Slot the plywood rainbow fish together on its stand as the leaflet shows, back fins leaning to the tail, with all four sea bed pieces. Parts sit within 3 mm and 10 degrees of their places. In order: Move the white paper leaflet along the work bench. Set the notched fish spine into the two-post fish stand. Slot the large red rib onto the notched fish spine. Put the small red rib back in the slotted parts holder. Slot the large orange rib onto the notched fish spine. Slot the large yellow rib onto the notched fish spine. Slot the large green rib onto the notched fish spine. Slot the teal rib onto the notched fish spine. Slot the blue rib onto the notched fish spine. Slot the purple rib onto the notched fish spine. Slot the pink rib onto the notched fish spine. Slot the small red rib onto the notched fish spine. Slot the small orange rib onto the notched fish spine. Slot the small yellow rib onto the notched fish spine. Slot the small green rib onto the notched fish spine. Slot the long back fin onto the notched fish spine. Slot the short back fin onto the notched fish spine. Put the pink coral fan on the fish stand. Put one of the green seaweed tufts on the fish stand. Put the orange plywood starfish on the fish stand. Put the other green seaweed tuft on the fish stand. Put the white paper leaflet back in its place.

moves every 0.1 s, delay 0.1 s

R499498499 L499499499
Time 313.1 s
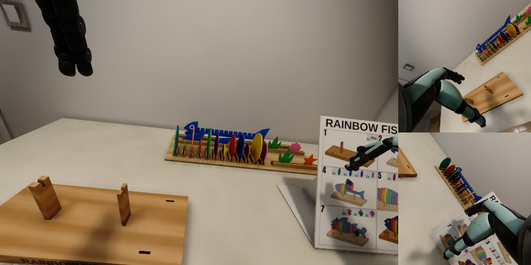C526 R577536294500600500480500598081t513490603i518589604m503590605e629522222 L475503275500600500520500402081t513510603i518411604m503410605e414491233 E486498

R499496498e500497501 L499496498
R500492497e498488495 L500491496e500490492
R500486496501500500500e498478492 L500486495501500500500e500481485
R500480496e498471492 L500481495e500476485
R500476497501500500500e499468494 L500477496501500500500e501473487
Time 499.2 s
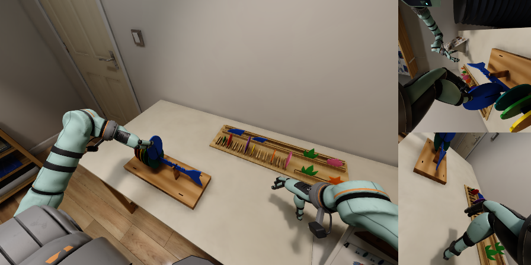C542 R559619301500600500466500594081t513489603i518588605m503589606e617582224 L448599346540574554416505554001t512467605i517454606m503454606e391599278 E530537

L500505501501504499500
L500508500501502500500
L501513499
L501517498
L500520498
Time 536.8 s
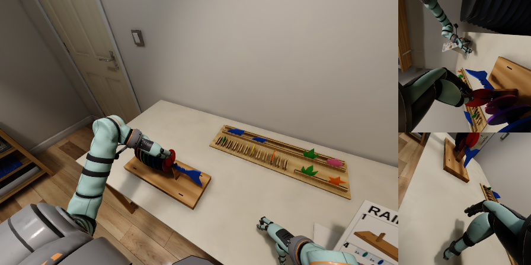C542 R546642279500600500466500594081t513489603i518588605m503589606e610600209 L463609341535584541414511550001t514469605i518456606m504454605e409614282 E530537

L500519498
L500517498e512510491
L500515499500500500500
L501512499
L501506499
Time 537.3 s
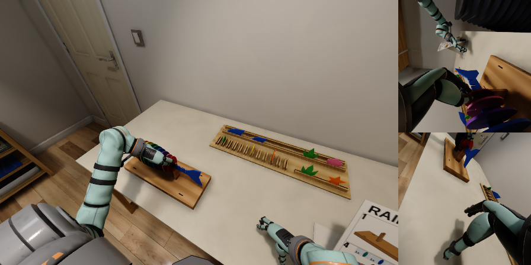C542 R546641279500600500466500594081t513489603i518588605m503589606e610600209 L463620341536584540415512551001t514468605i518456606m504454605e415619277 E530537

hold
hold
hold
Lt500496499i500502499
Lt500499500i500501500m500501500
Lt500501500i500499500m500499500
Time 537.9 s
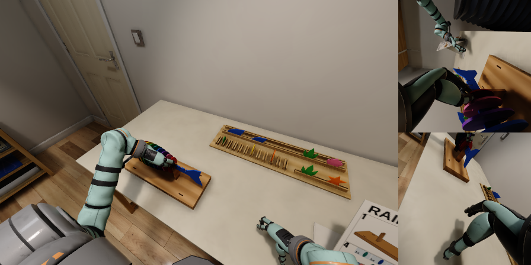C542 R546641279500600500466500594081t513489603i518588605m503589606e610600209 L463621341535584540414512550001t514469605i518456606m504454605e416619276 E530537

Lt500501500i500499500m500498500
Lt500502500i500498500m500497500
Lt500503500i500497500m500497500
Lt500504500i500496500m500496500
Lt500503500i500495500
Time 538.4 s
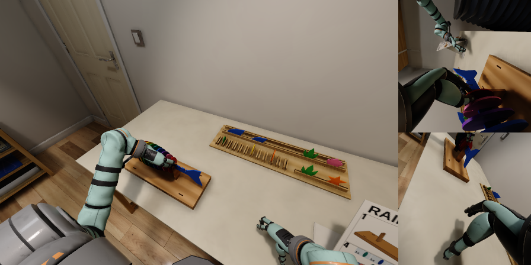C542 R546641279500600500466500594081t513489603i518588605m503589606e610600209 L463621341535584540414512550006t514471605i518453606m504452605e416619276 E530537

hold
hold
hold
L500498498t500502500
hold
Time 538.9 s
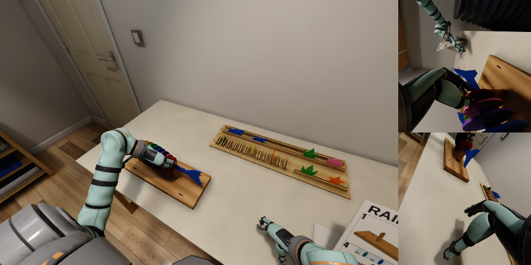C542 R545641279500600500466500594081t513489603i518588605m503589606e610600209 L463621341535584540414512550012t514473605i518448606m504449605e416620276 E530537

L500498498
L500497498
L498492496
L499489495t500499500
L510488495
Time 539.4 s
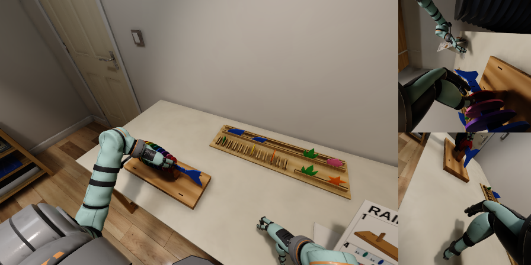C542 R545641279500600500466500594081t513489603i518588605m503589606e610600209 L463619339535584541414511550013t514474605i518448606m504449605e414619275 E530537

L525488495t499498500e512503508
L539492498501500499500e526508511
L548496501502500499500e535510512
L551498501503501499500e539510511
L551498501504501499500e542508509
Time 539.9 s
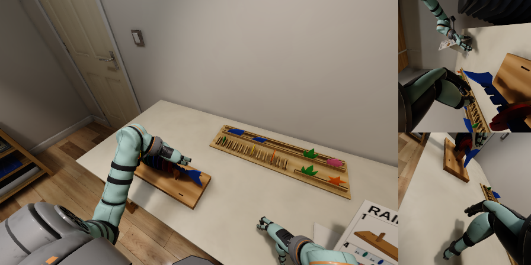C542 R546642279500600500466500594081t513489603i518588605m503589606e610600209 L482615339536583542415511551011t513472605i518448606m504449605e423621280 E530537

L551498501504500499500e544506507
L551498502503500499500
L551499502503501499500i500501499e530499509
L551499501503501499500e518496513
L550499501504500499500e516494515
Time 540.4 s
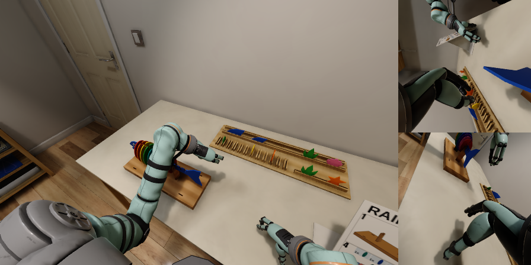C542 R545642279500600500466500594081t513489603i518588605m503589606e609600209 L510615340537580546415509553011t513472605i518449605m504449605e444624285 E530537

L550499502504500499500e519493515
L550499502503501499500e520491517
L550499502503501499500e519489520
L550499502504500499500e521488520
L550500503504500499500e522486520
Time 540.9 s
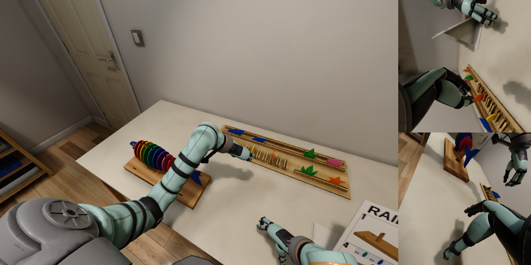C542 R545642279500600500466500594081t513489603i518588605m503589606e609600209 L539615342538577551416506554011t513472605i518449605m504449605e454619294 E530537

L549503505503501498500e522483520
L547508509503501498500e522481519
L542517514e521480519
L537524519e520479519
L529530524e520479516
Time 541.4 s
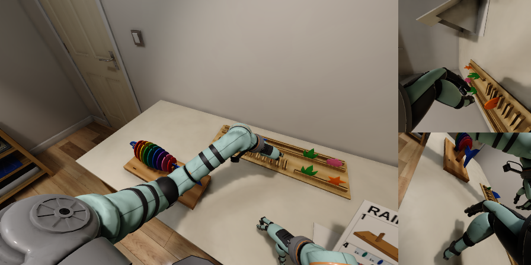C542 R545642279500600500466500594081t513489603i518588605m503589606e609600209 L565621347540574554417505555011t513472605i518449605m504449605e467609305 E530537

L522532525e521480512
L514527521e518482509
L508519515e515487505
L502509508
L499502502
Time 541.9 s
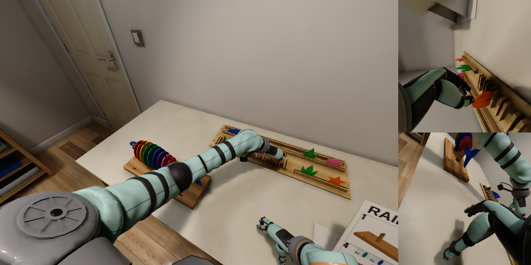C542 R545642279500600500466500594081t513489603i518588605m503589606e609600209 L575635358540574554417505555011t513472605i518449605m504449605e477600311 E530537

hold
hold
hold
L500503503500499501500
L501506506
L503506507
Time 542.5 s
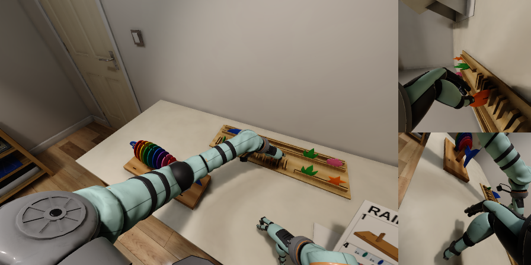C542 R545641279500600500466500594081t513489603i518588605m503589606e609600209 L576637359539574554416504554011t513472605i518449605m504449605e478599311 E530537

L502506505
L501503502
hold
hold
hold
hold
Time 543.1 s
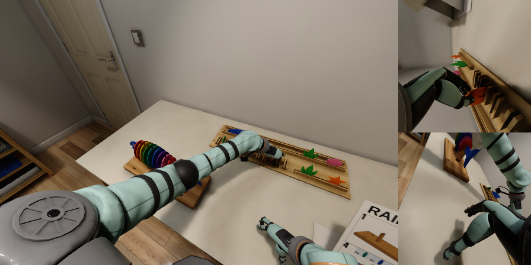C542 R545641279500600500466500594081t513489603i518588605m503589606e609600209 L577640361539574554416504554011t513472605i518449605m504449605e482596311 E530537

hold
L498498499
hold
L498498499
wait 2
Lt500497500i500502500m500503500
Lt500495500i500504500m500505500
Lt500495500m500505500
Lt500495500i500504500m500505500
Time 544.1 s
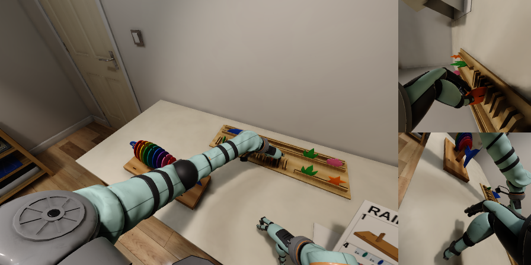C542 R545641279500600500466500594081t513489603i518588605m503589606e609600209 L576640361539574554416504554007t513470605i518451605m504451606e481597311 E530537

Lt500495500i500504500m500505500
Lt500500499i500505500m500501499
Lt500496498i499501499m500502498
Lt501494498i499501499
Lt501492498m500502500
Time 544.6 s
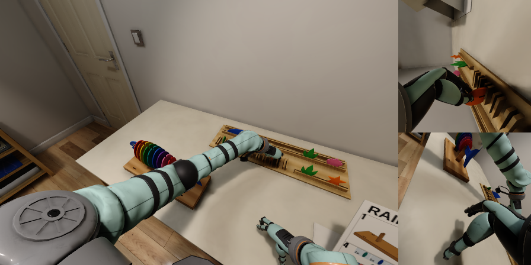C542 R545641279500600500466500594081t513489603i518588605m503589606e609600209 L576640361539574554416504554002t513469605i518455606m504455605e481597311 E530537

Lt500493498i500502499
Lt500495498
hold
hold
L499496499
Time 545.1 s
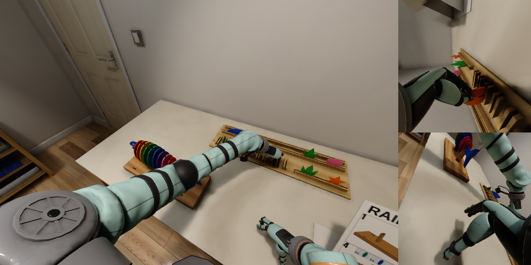C542 R545641279500600500466500594081t513489603i518588605m503589606e609600209 L576640361539574554416504554001t513467604i518454605m504454606e481597311 E530537

L499492499
L499486499
L499481499500501500500
L498473499500504500500
L498466500500508500500
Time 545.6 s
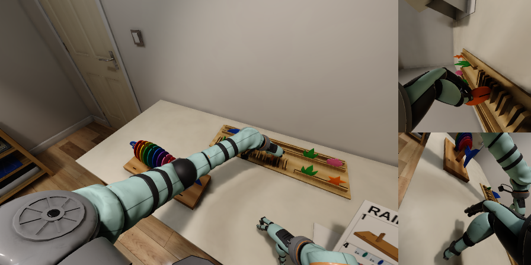C542 R545641279500600500466500594081t513489603i518588605m503589606e609600209 L577635361539574554416504555001t513467604i518454605m504454606e480596312 E530537

L498463500500513500500
L498462500500514500500
L499467500500511500500
L499476500500506500500
L499487499
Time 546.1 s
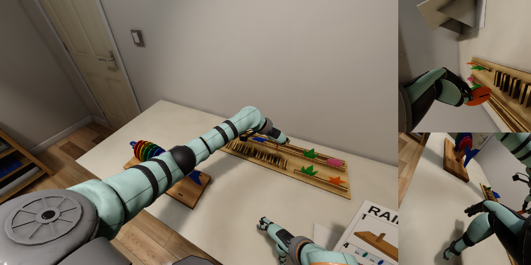C542 R545641279500600500466500594081t513489603i518588605m503589606e609600209 L576616361549574545429504570001t513467604i518454605m504454606e481588318 E530537

L499495499
hold
Lt501495499m500503498
B500500501
B497501508
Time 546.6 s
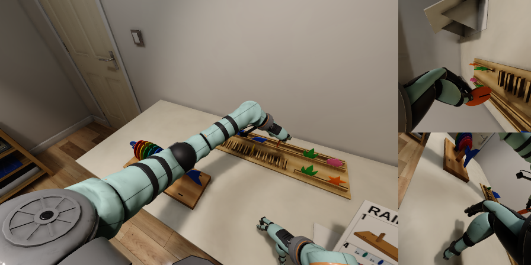C542 R545641279500600500466500594081t513489603i518588605m503589606e609600209 L577613361550575544430504572001t513467604i518454605m504455606e481587319 E530537

B492502520
B487503534
L496496497500501499500 B482504547
B478505558
B475505565
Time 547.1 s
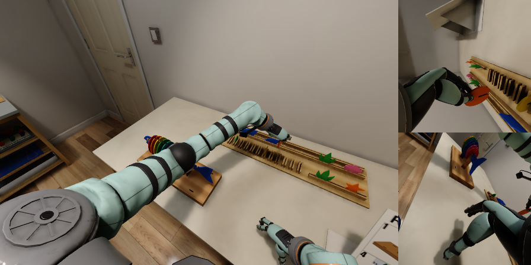C542 R545641279500600500465500594081t513489603i518588605m503589606e608600208 L576614361550575544431504572000t513467605i518454605m504455605e480587318 E530537

L498498499 B474505569
B473505571
B473505571
B475505565
B479504557
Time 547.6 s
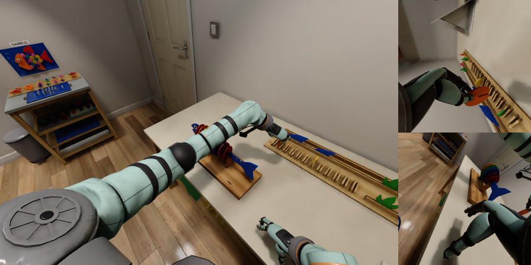C542 R545641279500600500466500594081t513489603i518588605m503589606e609600209 L576613361551574544431505572000t513467605i518454605m504455605e481587318 E530537

R500499500 Lt499495498m500502499 B483504547
B487503535
B492502521
hold
hold
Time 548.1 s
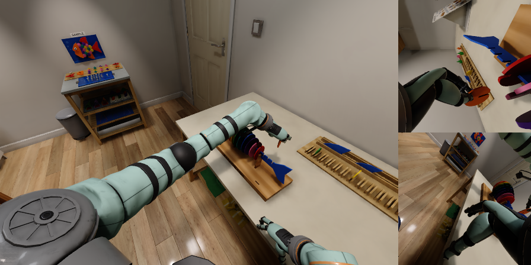C542 R546641280500600500466500594081t513489603i518588605m503589606e610600209 L577613361551574544431505572001t513467604i518454605m503455605e482587319 E530537

hold
hold
hold
R499498499500504500500 L488493493500503500500
R501498499500508500500 L479488487501507501500
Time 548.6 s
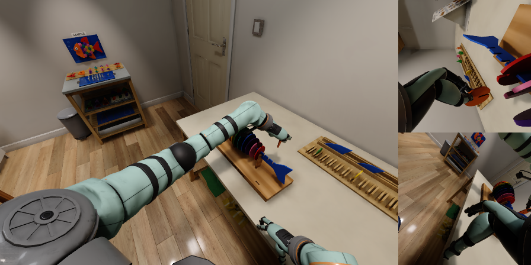C542 R545641279500600500466500594081t513489603i518588605m503589606e609600209 L576614361550574544431504572001t513467604i518454605m503455605e480587318 E530537

R500498500500512500500 L473486484502512502500
R499499500500515500500 L470485483502516503500
R500499500501516499500 L468484482501518503500
R499499499501516499500 L470485482501518503500
R499499499500517500500 L477494486501513502500
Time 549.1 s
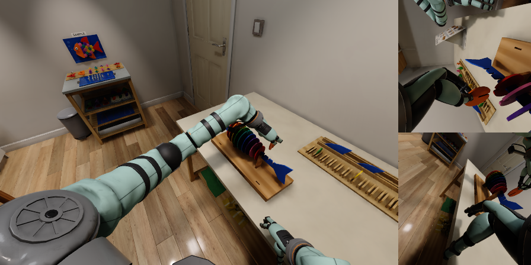C542 R546641279500600500488500599081t513489603i518588605m503589606e604606207 L563607352557575534449500586001t512467604i518454605m503455605e468589322 E530537

R500498499500517500500 L485504491500507501500
R500499499500516500500 L493504495
R499499499500516500500 L497501498
R499499499500517499500e477515500 L499499499500501500500
R500499500500517499500
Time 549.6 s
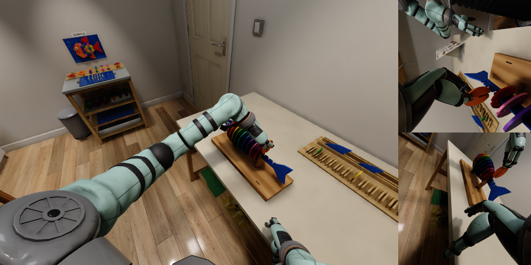C542 R546641279499600500520500598081t513489603i518588605m503589606e593615205 L556607348559576527460498592001t512467604i518454605m503455605e463590323 E530537

R500499500500516500500
R499498499500515500500
R500498499500512499500
R501499499501508499500
R501499499
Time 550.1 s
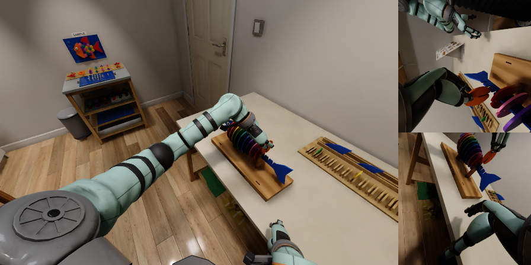C542 R546641279500600500547500588081t513489603i518588605m503589606e579623204 L556607348559576526461498592001t512467604i518454605m503455605e464590323 E530537

R500499499500501500500
hold
hold
L500504500
L500511500500499500500
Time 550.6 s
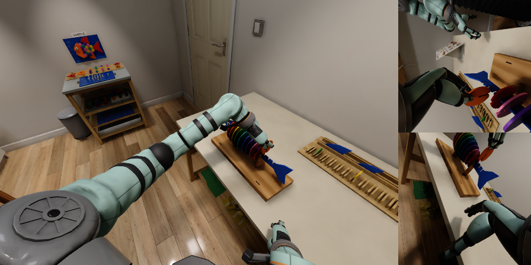C542 R546642279500600500551500586081t513489603i518588605m503589606e578623204 L556607348559576526461498592001t512467604i518454605m503455605e464590323 E530537

L500516500
L500518499
L500518499
L499517499
L499514499
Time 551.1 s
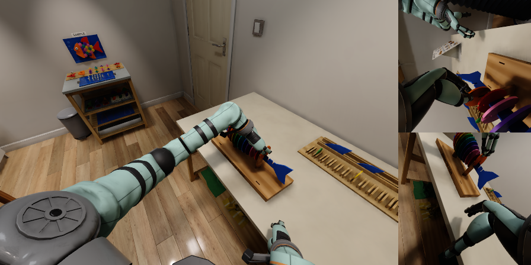C542 R546642279500600500551500586081t513489603i518588605m503589606e578623204 L556617349559576527460498592001t512467604i518454605m503455605e464594320 E530537

L500511499
L500506499
L499501499
hold
hold
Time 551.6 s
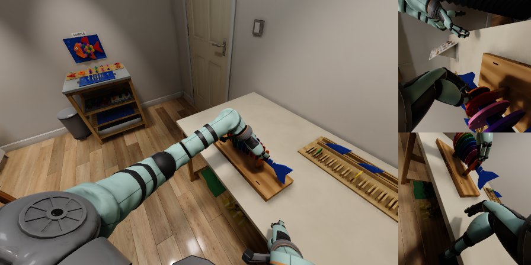C542 R546642279500600500551500586081t513489603i518588605m503589606e578623204 L556622349559576527461498592000t512467604i518454605m503455605e464596319 E530537

Lt500496499m500501499
L500498499t500499500i500501500m500501500
Lt500501500i500499500m500499500
Lt500501500i500498500m500499500
Lt500502500i500498500m500498500
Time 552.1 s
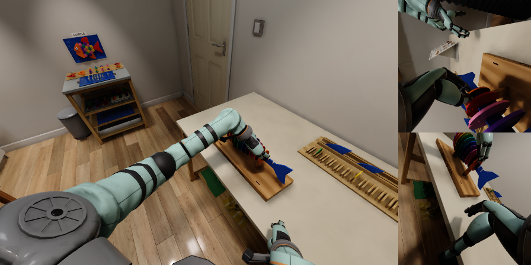C542 R546642279500600500551500586081t513489603i518588605m503589606e578623204 L556622349559576527460498592002t512468605i518453605m503454606e464596319 E530537

Lt500503500i500497500m500497500
Lt500503500i500497500m500497500
Li500498500m500496500
hold
hold
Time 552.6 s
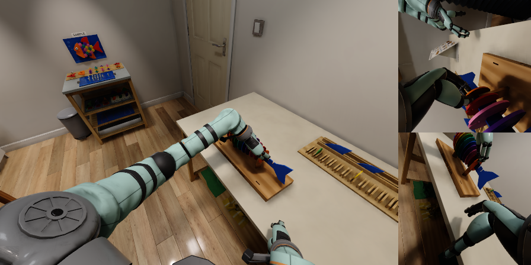C542 R546642279500600500551500586081t513489603i518588605m503589606e578623204 L556622349559576527460498592009t512471605i518450605m503451605e464596319 E530537

Lt500501500
L500498498
Lt501502500
L499498498t500501500
L498497498
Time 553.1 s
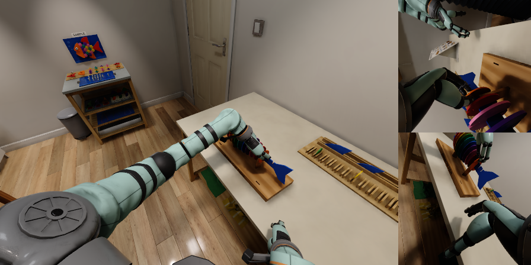C542 R546642279500600500551500586081t513489603i518588605m503589606e578623204 L556622348559576527460498592011t513472604i518449605m503449605e464596319 E530537

L496493497
L491489497
L480486501
L470485507499499500500
L462487514499495500500
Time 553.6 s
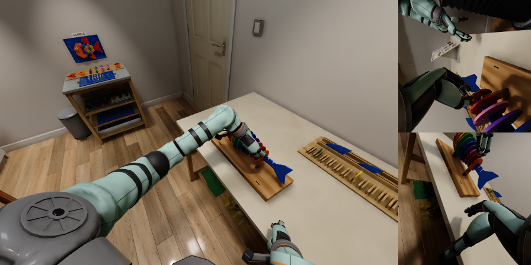C542 R546642279500600500551500586081t513489603i518588605m503589606e578623204 L550617349559576527460498592011t512473604i518449605m503449605e459596320 E530537

L458490520499491501500
L456491522498489501500
L457491523497488500500
L457491522498488500500
L457491522498488501500
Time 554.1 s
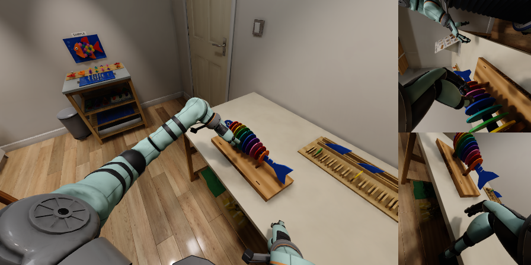C542 R547642279500600500551500586081t513489603i518588605m503589606e578623204 L526612361552578535443501582011t512473604i518449605m503449605e441595321 E530537

L457491522498487501500
L457491522498487501500
L457491522498487500500e477495496
L458491522498487500500
L458491522498488501500
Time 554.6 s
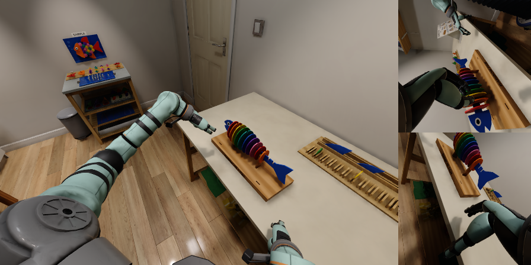C542 R547641279500600500551500586081t513489603i518588605m503589606e578623204 L502608374542580543425504566011t512473604i518449605m503449605e424591319 E530537

L457490522498487501500
L457491522498487501500
L458491522498487501500
L458490522498487501500
L458490522499488501500
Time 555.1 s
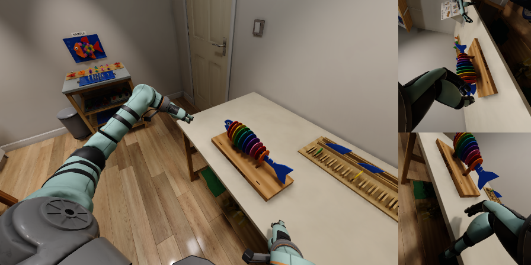C542 R547641279500600500551500586081t513489603i518588605m503589606e578623204 L478604387530582548411505546011t512473604i518449605m503449605e414586317 E530537

L458491522499489501500
L460491521499491501500
L468492516499494501500
L479494510
L489496505
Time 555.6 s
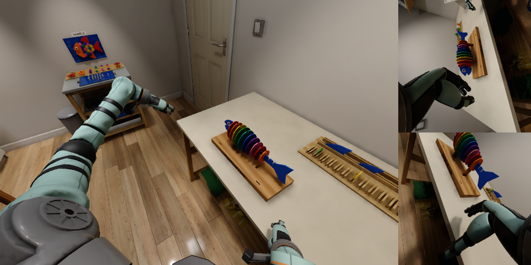C542 R547641279500600500551500586081t513489603i518588605m503589606e579623203 L457601399521584550405506531011t512473604i518449605m503449605e409579318 E530537

L497497500501500500500
hold
L501498498
hold
hold
L502499499
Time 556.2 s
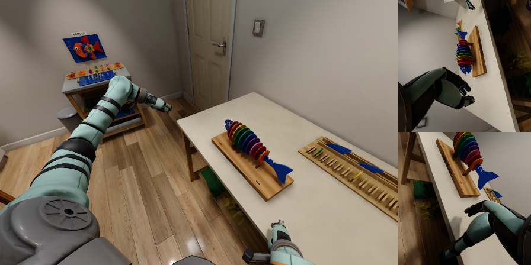C542 R547641279500600500551500586081t513489603i518588605m503589606e578623203 L455600400521584551405505531011t512473604i518449605m503449605e409578318 E530537

hold
L501498498
hold
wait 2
B500500495
B501499487
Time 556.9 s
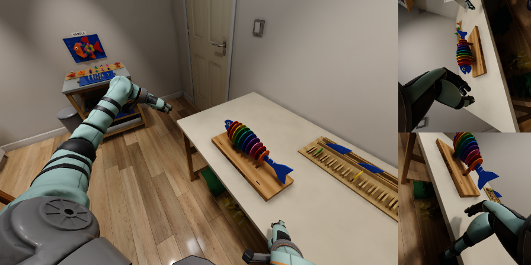C542 R547641279500600500551500586081t513489603i518588605m503589606e578623203 L455600400521584551405505531011t512473604i518449605m503449605e409578318 E530537

B502497478
B503496469
B503496460
B503495452
B504494445
